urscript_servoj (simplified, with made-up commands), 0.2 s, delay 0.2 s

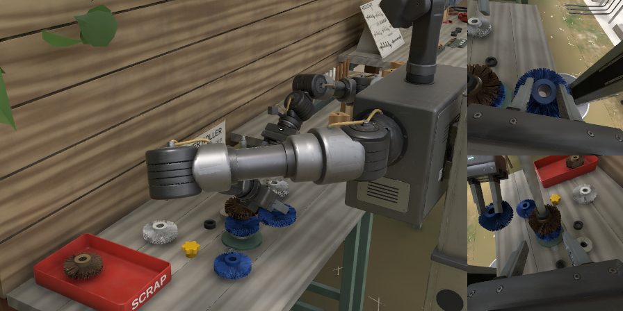R joints 65 37 -65 118 -58 -4 -104, 467 -37 200, 6 76 -64, 100 -8 0, 60. L joints 91 51 -113 131 -29 12 -121, 341 116 170, -23 -73 -64, -95 30 0, 41. Torso joints 700. Camera -325 1299 914, 51 -76 -41, -83 -56 0
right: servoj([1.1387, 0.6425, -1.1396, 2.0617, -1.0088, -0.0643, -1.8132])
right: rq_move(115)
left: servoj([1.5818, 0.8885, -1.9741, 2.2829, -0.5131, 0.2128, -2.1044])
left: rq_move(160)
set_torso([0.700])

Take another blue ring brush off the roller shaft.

right: servoj([1.1382, 0.6432, -1.1394, 2.0617, -1.0081, -0.0636, -1.8141])
left: servoj([1.3776, 0.8081, -2.0608, 2.0855, -0.4343, 0.2059, -2.3580])
left: rq_move(183)
